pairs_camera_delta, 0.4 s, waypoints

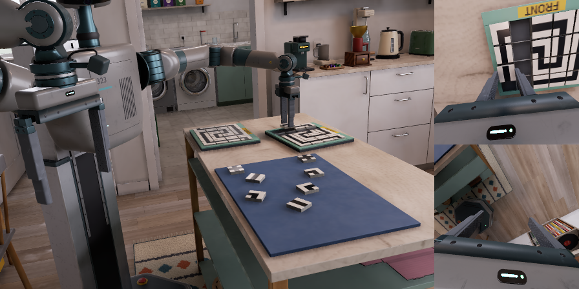R -243 61 677, 7 95 31, -45 31 -84, 128. L 305 -95 1698, 7 95 31, 34 27 -90, 47. Base. Camera 509, -7 -95 -31

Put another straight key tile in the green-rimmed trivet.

R: position x=+0 y=+0 z=+0 rotation rx=+0.1 ry=+0.0 rz=+0.0 | L: position x=+1 y=+7 z=+2 grip=-10 | base forward=+0 left=+0 turn_left=+0.0
